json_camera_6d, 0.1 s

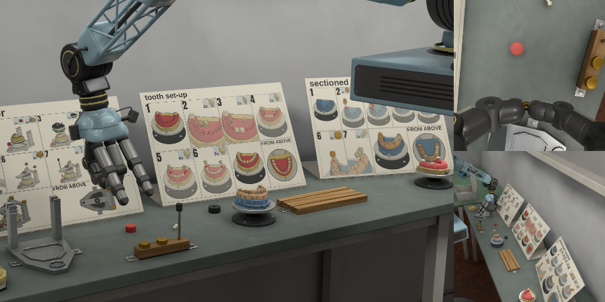R -254 78 1632, 13 96 23, 63 10 -77, 2, tips 0 -17 158, 30 109 169, 0 8 160, -30 106 171. Camera 600, 1 -97 -25
{"arm": {"position": [-0.254, 0.078, 1.632], "rotation": [0.767, -0.247, 0.593, 0.628, 0.099, -0.772], "gripper": 0.002, "thumb": [0.000, -0.017, 0.158], "index": [0.030, 0.109, 0.169], "middle": [0.000, 0.008, 0.160], "ring": [-0.030, 0.106, 0.171]}}

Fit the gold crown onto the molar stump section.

{"arm": {"position": [-0.231, 0.068, 1.638], "rotation": [0.659, -0.270, 0.703, 0.743, 0.083, -0.664], "gripper": 0.000, "thumb": [0.000, -0.014, 0.156], "index": [0.030, 0.111, 0.169], "middle": [0.000, 0.003, 0.157], "ring": [-0.030, 0.111, 0.168]}}
